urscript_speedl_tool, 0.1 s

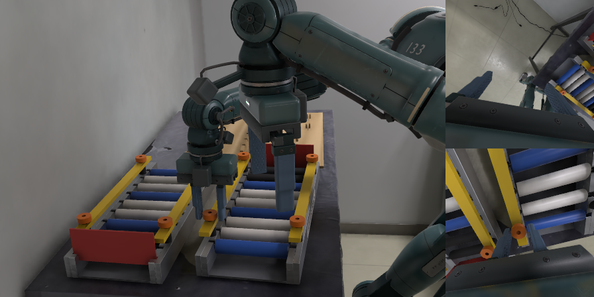R -55 491 963, 0 100 0, 97 0 -25, 36. L 44 280 630, 1 100 0, -19 0 98, 110. Base. Camera 590, -2 35 94, 100 6 0

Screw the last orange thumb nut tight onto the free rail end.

speedl(in_tool([0.002, 0.004, -0.004, -0.01, 0.00, -2.06]), a=5) # right
rq_move(159) # right
speedl(in_tool([0.000, 0.000, 0.000, 0.00, 0.00, 0.00]), a=5) # left
rq_move(0) # left
set_base([0.000, 0.000, 0.00])
